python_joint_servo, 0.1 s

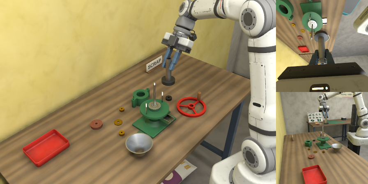R joints 96 15 98 31 86 57, 127 -448 1137, 54 20 -82, -34 94 1, 24. Torso joints 481. Base. Camera 644 321 1709, -35 -72 -60, -88 46 -3
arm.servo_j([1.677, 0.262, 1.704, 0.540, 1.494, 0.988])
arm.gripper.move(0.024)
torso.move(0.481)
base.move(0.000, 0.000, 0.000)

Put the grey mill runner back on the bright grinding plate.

arm.servo_j([1.614, 0.309, 1.592, 0.565, 1.516, 1.072])
arm.gripper.move(0.000)
